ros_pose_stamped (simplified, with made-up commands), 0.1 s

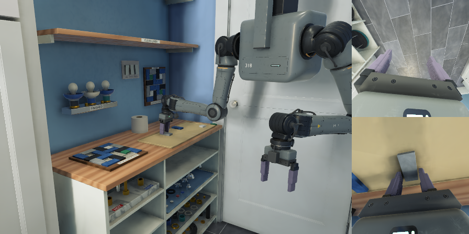R 151 -673 26, 5 -14 -99, 93 37 0, 45. L 268 218 55, 9 5 -99, 2 100 5, 94. Base. Camera 1032 674 465, -57 -79 -21, -81 59 0
right_pose: {position: {x: 0.1507, y: -0.6731, z: 0.0263}, orientation: {x: 0.561, y: 0.825, z: -0.043, w: 0.061}}
right_gripper: {position: 0.0449}
left_pose: {position: {x: 0.2676, y: 0.2184, z: 0.0554}, orientation: {x: 0.011, y: 0.999, z: 0.024, w: 0.044}}
left_gripper: {position: 0.0940}
base: {forward: 0.0000, left: 0.0000, turn_left: 0.000}

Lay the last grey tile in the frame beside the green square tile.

right_pose: {position: {x: 0.1515, y: -0.6728, z: 0.0261}, orientation: {x: 0.561, y: 0.825, z: -0.043, w: 0.061}}
right_gripper: {position: 0.0049}
left_pose: {position: {x: 0.2675, y: 0.2184, z: 0.0554}, orientation: {x: 0.011, y: 0.999, z: 0.024, w: 0.044}}
